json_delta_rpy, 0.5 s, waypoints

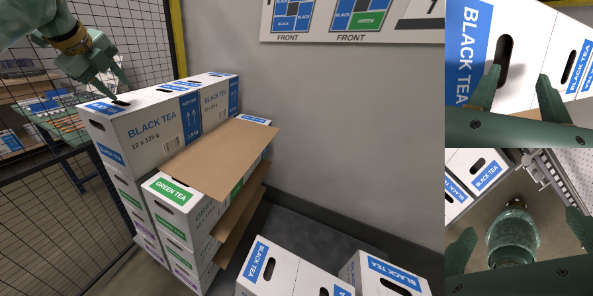R 272 -449 696, 0 1 -100, -65 -76 0, 110. L 595 433 831, 56 6 -83, 82 -22 54, 45. Base. Head 17 33. Camera 230 26 945, 80 25 -55, 29 -96 0

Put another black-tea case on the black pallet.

{"right": {"position": {"x": -0.1, "y": -0.1, "z": -0.1}}, "left": {"position": {"x": 36.8, "y": 2.6, "z": -42.0}, "rotation": {"roll": -1.0, "pitch": -4.0, "yaw": 0.6}}, "base": {"forward": 0.2, "left": 0.0, "turn_left": 0.0}, "head": {"pan": -0.1, "tilt": -0.2}}
